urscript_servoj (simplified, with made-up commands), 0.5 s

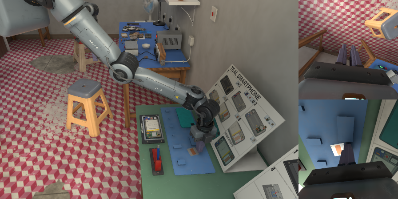R joints 21 27 66 43 30 -73 32, 257 -742 15, 0 0 -100, 78 -63 0, 0. L joints 74 18 -102 85 -72 -13 119, 455 70 137, -1 0 -100, 62 79 -1, 15. Torso joints 589. Base. Camera -405 -906 721, 68 44 -58, 56 -83 3
right: servoj([0.3578, 0.4715, 1.1445, 0.7528, 0.5200, -1.2822, 0.5588])
right: rq_move(255)
left: servoj([1.2925, 0.3117, -1.7773, 1.4828, -1.2569, -0.2313, 2.0683])
left: rq_move(215)
set_torso([0.589])
set_base([0.000, 0.000, 0.0000])

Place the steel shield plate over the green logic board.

right: servoj([0.3051, 0.4029, 1.1628, 0.8818, 0.5561, -1.3301, 0.5223])
right: rq_move(245)
left: servoj([1.2924, 0.3125, -1.7774, 1.4843, -1.2568, -0.2317, 2.0689])
set_base([0.000, 0.000, -0.0002])
